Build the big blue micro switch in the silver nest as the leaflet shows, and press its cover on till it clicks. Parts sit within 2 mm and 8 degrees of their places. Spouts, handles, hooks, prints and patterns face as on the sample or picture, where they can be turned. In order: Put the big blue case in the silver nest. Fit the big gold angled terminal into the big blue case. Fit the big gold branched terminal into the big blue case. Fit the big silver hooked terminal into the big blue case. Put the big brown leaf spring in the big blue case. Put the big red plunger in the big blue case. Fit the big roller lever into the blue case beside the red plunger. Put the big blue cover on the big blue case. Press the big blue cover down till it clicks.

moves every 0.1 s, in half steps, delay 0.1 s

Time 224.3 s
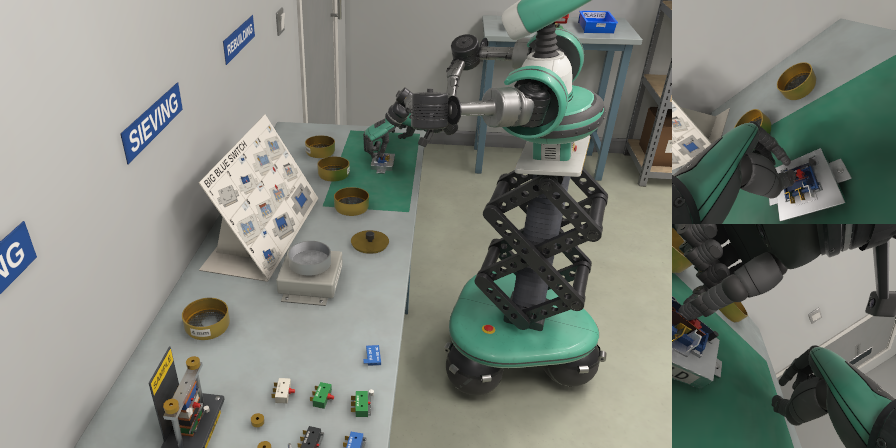C533 R548727745469576558425443535007t515532624i516563625m506544574r490540566l479539559e608669781 L526729710502600503600498499002t515467625i516444625m506456574r490460566l478460559e556658626

L500482500t500497499e502486501
L500480500t500496499
L500478500t500497500
L500482500
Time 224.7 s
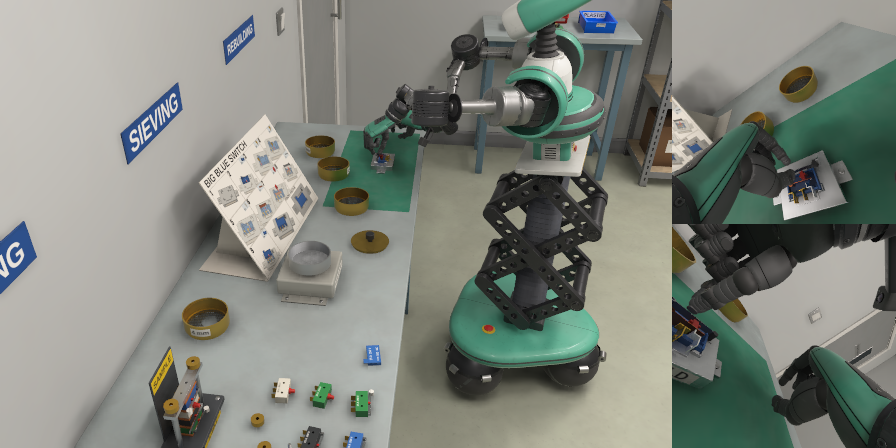C533 R548727745469576558425443535007t515532624i516563625m506544574r490540566l479539559e608668781 L526726710502600503600498499000t515465624i516444625m506457574r490460566l478460559e557656626

hold
hold
hold
R508484518 L494488479t500506500i499494500
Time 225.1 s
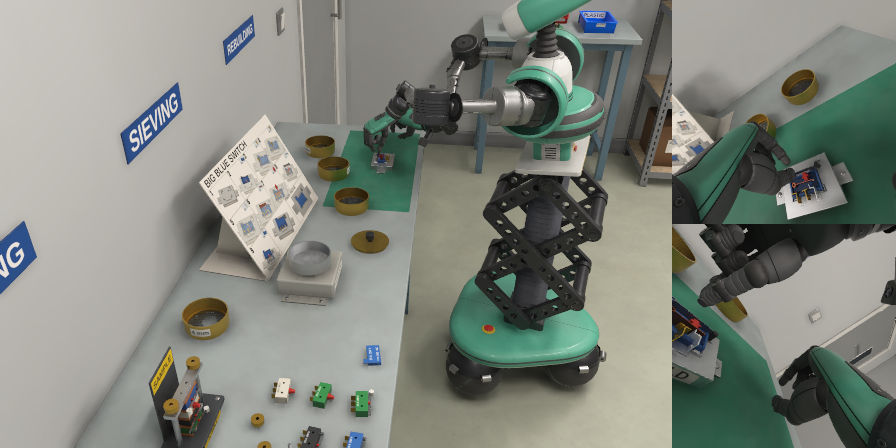C533 R548727745469576558425443535007t515532624i516563625m506544574r490540566l479539559e608669781 L526724710502600503600498499000t515463625i516444625m506457574r490460566l478460559e557655626

R519468543496502499500 L489476454500496500500t500512500i499488500
R533460573488504495500e550464577 L481470421499488502500t500516500i499484500
R544460599484506491500e577458598 L478472397499480502500t500518500i500482500e535496422
R550462614479506490500e602460606 L474474386499472502500t500518500i500482500e543500419
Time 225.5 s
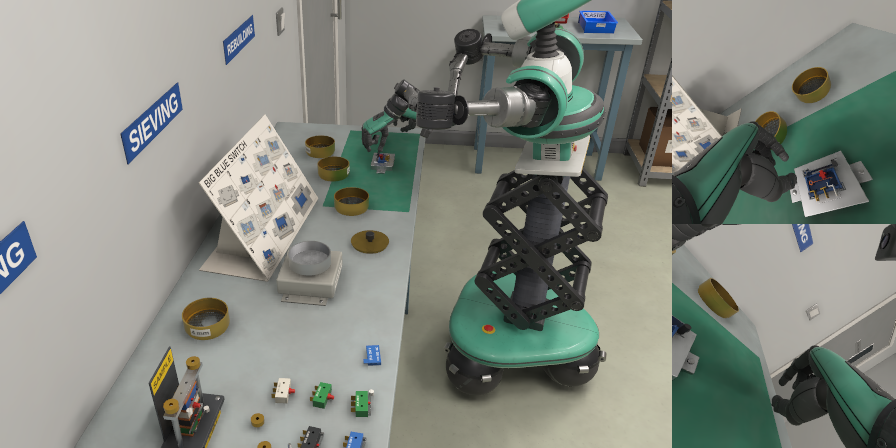C533 R552723753471578555425446538007t515532624i516563625m506544574r490540566l479539559e614664790 L523720701502600503600498503014t515473625i515433625m506457574r490460566l478460559e560654617

R550466617476508488500e620466600 L474476383497468500500t500514500i500487500e545506426
R550472617475508486500e631476586 L474482383497468500500e546512431
R550470617475508486500e643482573 L473480384497468500500i500497500e549512437
R552474618474508488500e647494555 L471482383497466500500e548516447
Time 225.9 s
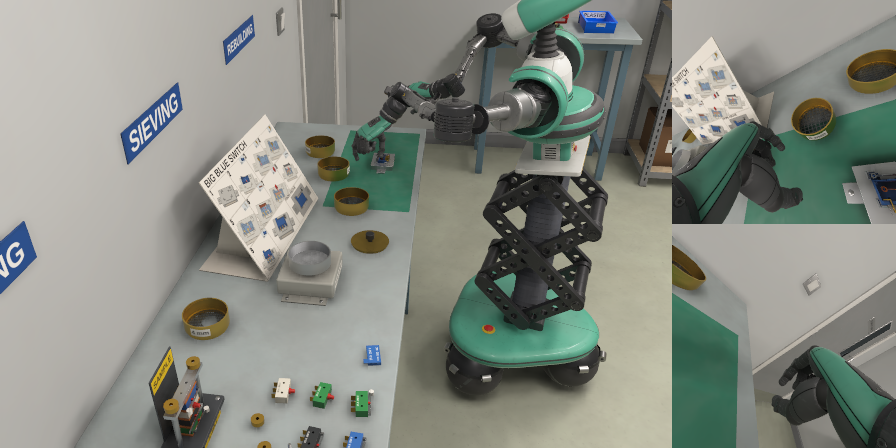C533 R562716776480588543423459549007t515532624i516563625m506544574r490540566l479539559e638657811 L518715677501600503597499524041t515492625i515415625m506457574r490460566l478460559e569655601

R550472620474510488500e646500538 L471482383499464502500e546516450
R552476618474510488500e638510524 L474484383499464502500
R550478614475508489500e626514510 L474484383497464500500
R541482596478506492500e592514500 L473486384497464500500
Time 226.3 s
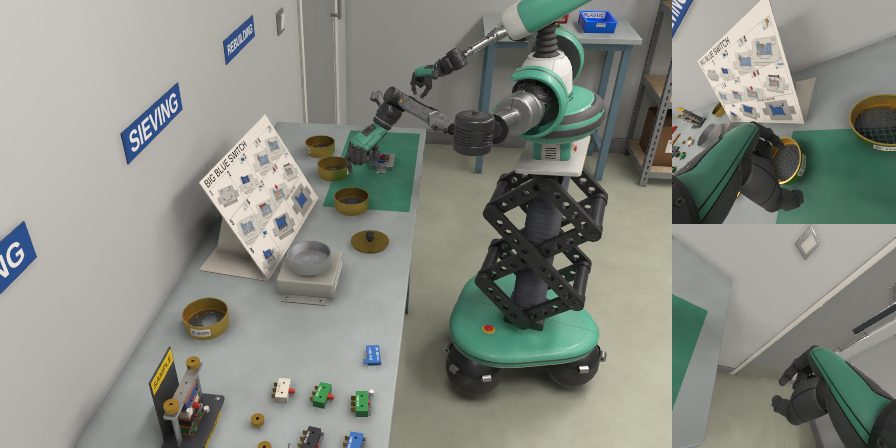C533 R573711800491596526424477560007t515532624i516563625m506544574r490540566l479539559e668657819 L512712653500600503588499547043t515493625i515414625m506457574r490460566l478460559e579659590

R529486570484506494500 L471484386497464500500
R516494537 L471486383497462500500
R505498512497502497500 L473486382497462500500
L474488383497462500500
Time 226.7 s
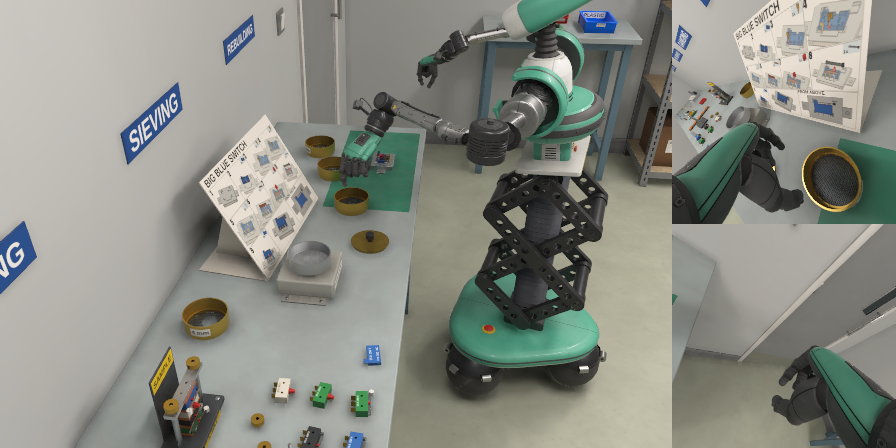C533 R580708814496599514425488565007t515532624i516563625m506544574r490540566l479539559e683659819 L507709629500600502573499569043t515493625i515414625m506457574r490460566l478460559e586662585

R500500500500500500500 L474486383497462500500
R500500500 L473486384497464500500
L474486386497462500500
L474488386497462500500
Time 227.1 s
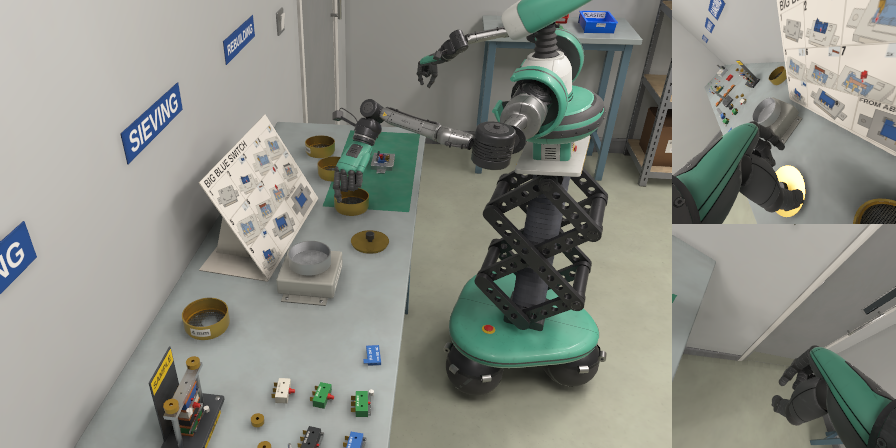C533 R580708815496599513425488565007t515532624i516563625m506544574r490540566l479539559e683659819 L501706604500600501552499585043t515493625i515414625m506457574r490460566l478460559e589663583

L474488388497464500500
L477490407497470500500
L484492433497478500500
L492494467499488502500
